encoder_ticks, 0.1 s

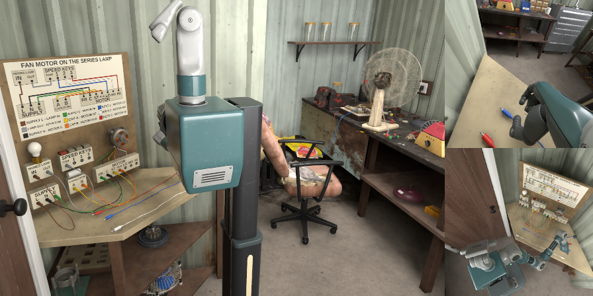R joints -26 25 76 87 -6 -113 144, -81 -663 868, -14 -42 -89, -83 54 -12, 13, tips 17 27 106, 17 67 108, 7 43 74, -10 40 66, -21 39 60. Torso joints 770. Base. Camera 248 788 1520, -32 -88 -35, -94 34 0
1749,2331,2914,3036,1975,768,3681,13,17,27,106,17,67,108,7,43,74,-10,40,66,-21,39,60,770,0,0,2048

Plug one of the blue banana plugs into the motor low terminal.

1786,2370,2888,2944,1921,733,3710,13,17,27,106,17,67,108,7,43,74,-10,40,66,-22,39,59,771,0,0,2048
